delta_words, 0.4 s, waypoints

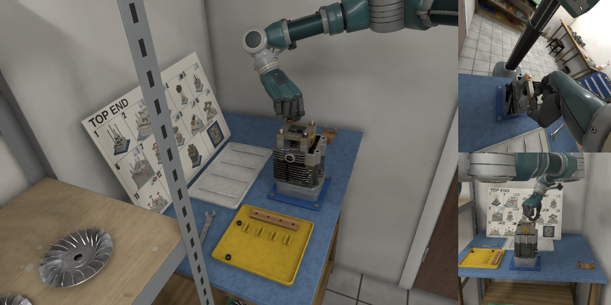R 119 436 765, 4 100 -4, 51 -5 -86, 2, tips 18 34 106, 18 58 107, 7 44 67, -10 41 59, -22 40 54. Base. Camera 1443, -6 57 82, 99 10 0

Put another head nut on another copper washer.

R left 1 down 2 near 1 cw 51 close 2t501503499i501497499m500500501r501500500l500500500 B500500500
